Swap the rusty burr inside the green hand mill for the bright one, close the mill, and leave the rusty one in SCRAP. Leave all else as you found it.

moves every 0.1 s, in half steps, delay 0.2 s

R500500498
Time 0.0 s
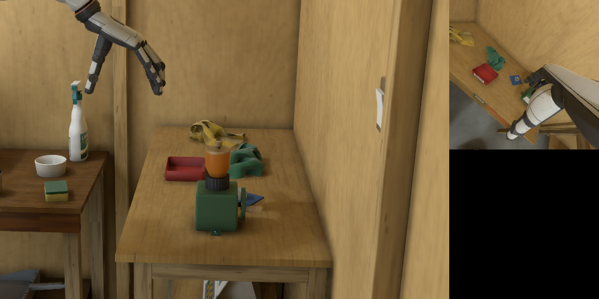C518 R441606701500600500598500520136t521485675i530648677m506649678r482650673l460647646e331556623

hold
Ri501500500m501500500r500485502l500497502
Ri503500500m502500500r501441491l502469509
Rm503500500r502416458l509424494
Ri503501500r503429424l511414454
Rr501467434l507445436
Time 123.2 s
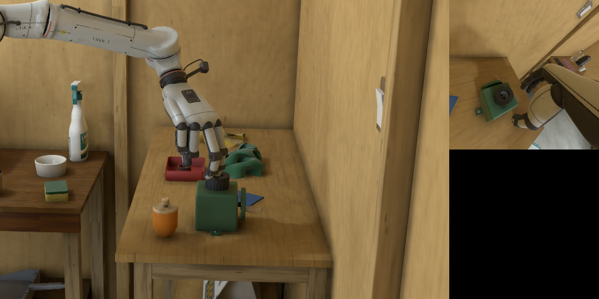C518 R491643663500600500560500420078t521517676i534616678m509616678r486556593l470555585e370560644

R439522456500454498500
R454522467500468500500
R471518480500482500500
R489510491500492500500
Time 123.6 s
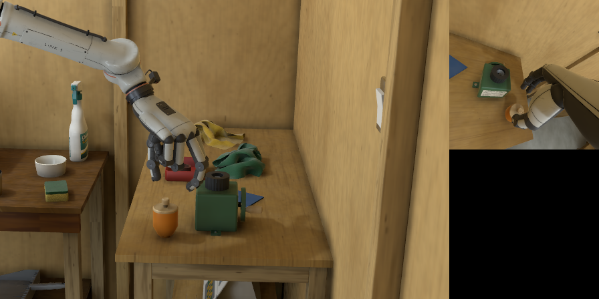C518 R477648654500600499588500452078t521517676i534616678m509616678r486557594l470555585e348555634

R496504496
hold
hold
hold
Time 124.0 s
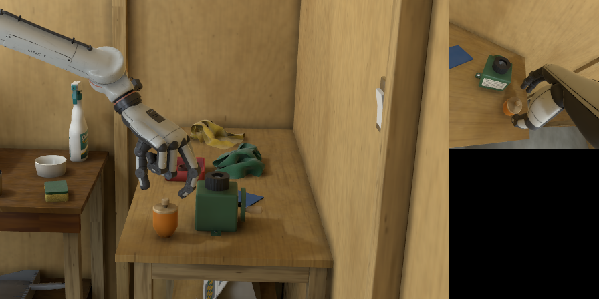C518 R472651651500600500593500464078t521517676i534616678m509616678r486557594l470555585e343555633

R500512498
R500526496
R500544496
R500556498t500503500i500497500m500498500
R498554500t500506500i500495500m500495500
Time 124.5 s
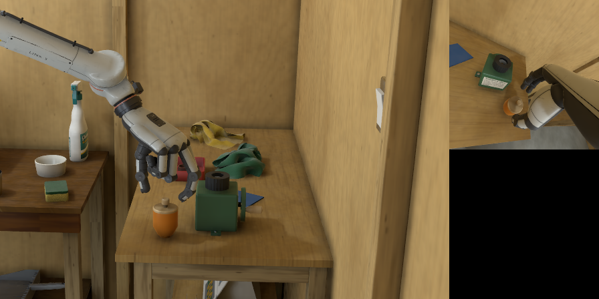C518 R472654650500600499593500463078t521517676i534616678m509616678r486557594l470555585e344555633

R498540500i500495500
R498528500t501500500i500500501m500501500
R498520498502500500500t501508500i500496500m500497500r500500499l500500498
R500510498t500501500i500498500m500498500r499500500l500500499
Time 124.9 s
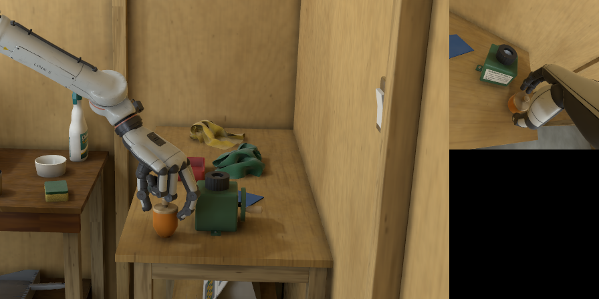C518 R472665650500600499593500463069t521521676i534612678m509612678r486557594l470555585e349555634

Rt500508499i500495499m500495499r500500499l500500499
R498500500t500497500i500501500m500499500r500500501l500500501
Rt500501500i500498500m500498500
Rt500505501i500493501m500493501
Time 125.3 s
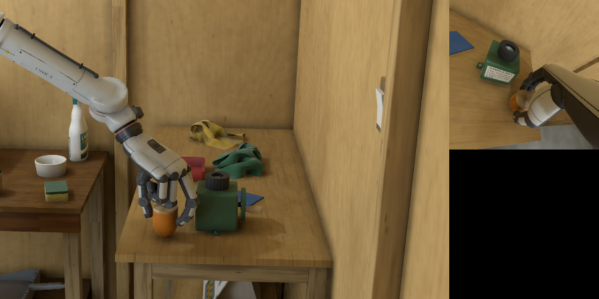C518 R472668650499600500593501464063t522525676i534609678m509610677r486557593l470555584e350555634

Rt500511500i500488500m500489500
Rt500510500i500489500m500489500
Rt501510498i499496499m500498499r500500498l501500499
Rt502527493i498490497m499492496r500500496l501501496
